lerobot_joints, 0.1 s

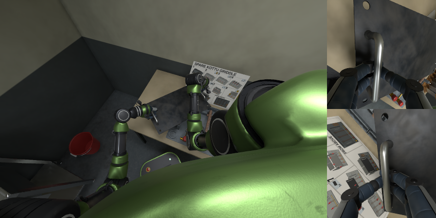R joints 21 5 117 -47 -89 -131, 452 -488 179, 3 -26 -97, -10 96 -26, 0, tips 0 2 141, 12 5 145, -12 5 145. L joints -25 -2 119 58 -74 125, 416 -100 182, 6 -50 -86, 7 -86 50, 0, tips 0 -1 140, 12 -5 145, -12 -5 145. Torso joints 657. Base. Camera 97 -29 844, 44 -19 -88, -39 -92 0
{"right_j1.pos": 21.4, "right_j2.pos": 4.9, "right_j3.pos": 117.2, "right_j4.pos": -46.9, "right_j5.pos": -88.9, "right_j6.pos": -130.8, "right_grip.pos": 0, "right_thumb_x.pos": 0.0, "right_thumb_y.pos": 2.4, "right_thumb_z.pos": 140.5, "right_index_x.pos": 11.5, "right_index_y.pos": 5.0, "right_index_z.pos": 144.9, "right_middle_x.pos": -11.5, "right_middle_y.pos": 4.6, "right_middle_z.pos": 145.1, "left_j1.pos": -24.9, "left_j2.pos": -2.4, "left_j3.pos": 118.7, "left_j4.pos": 57.7, "left_j5.pos": -73.6, "left_j6.pos": 125.5, "left_grip.pos": 0, "left_thumb_x.pos": 0.0, "left_thumb_y.pos": -0.7, "left_thumb_z.pos": 140.5, "left_index_x.pos": 11.5, "left_index_y.pos": -5.2, "left_index_z.pos": 144.8, "left_middle_x.pos": -11.5, "left_middle_y.pos": -4.8, "left_middle_z.pos": 145.2, "t1.pos": 657.0, "forward.pos": 0.0, "left.pos": 0.0, "turn_left.pos": 0.0}

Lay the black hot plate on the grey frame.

{"right_j1.pos": 28.8, "right_j2.pos": 1.4, "right_j3.pos": 122.8, "right_j4.pos": -48.5, "right_j5.pos": -92.3, "right_j6.pos": -130.7, "right_grip.pos": 0, "right_thumb_x.pos": 0.0, "right_thumb_y.pos": 21.2, "right_thumb_z.pos": 126.2, "right_index_x.pos": 11.5, "right_index_y.pos": -16.1, "right_index_z.pos": 133.0, "right_middle_x.pos": -11.5, "right_middle_y.pos": -16.9, "right_middle_z.pos": 132.2, "left_j1.pos": -26.9, "left_j2.pos": 3.9, "left_j3.pos": 112.7, "left_j4.pos": 61.9, "left_j5.pos": -80.3, "left_j6.pos": 122.6, "left_grip.pos": 0, "left_thumb_x.pos": 0.0, "left_thumb_y.pos": -20.2, "left_thumb_z.pos": 126.1, "left_index_x.pos": 11.5, "left_index_y.pos": 15.6, "left_index_z.pos": 132.9, "left_middle_x.pos": -11.5, "left_middle_y.pos": 17.0, "left_middle_z.pos": 133.3, "t1.pos": 658.3, "forward.pos": 0.0, "left.pos": 0.0, "turn_left.pos": 0.0}
